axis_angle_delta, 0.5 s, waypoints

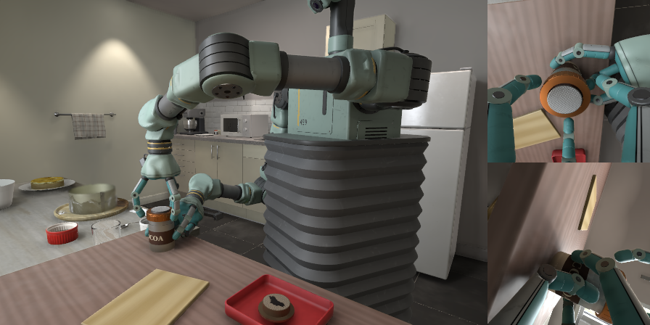R 473 -74 25, 50 79 -34, 46 9 89, 58, tips 0 29 102, 9 8 148, -61 34 146. L 499 -83 100, 0 0 -100, -61 -79 0, 87, tips 0 52 147, 44 -26 147, -45 -26 147. Base. Camera 578 672 341, -37 -92 -16, -93 37 0

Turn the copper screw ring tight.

right position: 0.0 0.0 0.0; rotation: -0.07 0.96 0.28 0.1; gripper: 4.3; thumb: 0.0 0.0 0.0; index: -0.9 0.0 -0.4; middle: 1.1 -0.5 0.2
left position: 0.0 0.0 -0.1; rotation: 0.00 0.00 1.00 65.3; gripper: 8.7; index: 0.0 0.0 0.0; middle: 0.0 0.0 0.0
base: 0.0 0.0 0.0
